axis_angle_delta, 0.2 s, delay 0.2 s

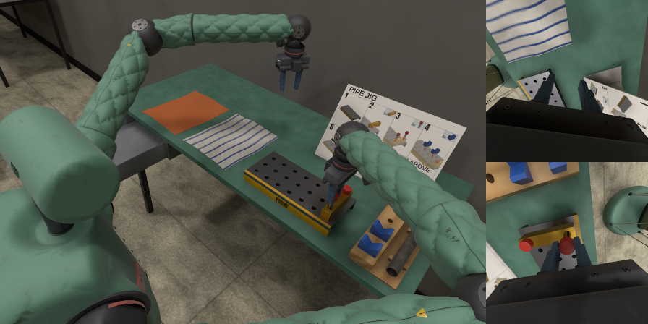R 730 -67 996, 0 0 -100, -97 -25 0, 27. L 861 349 1130, 0 0 -100, 96 -27 0, 46. Base. Camera 141 -471 1665, 42 64 -64, 85 -52 4

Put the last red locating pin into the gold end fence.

right position: 0.0 0.0 -1.0; gripper: 0.0
left position: 0.0 0.0 0.0
base: 0.0 0.0 0.0
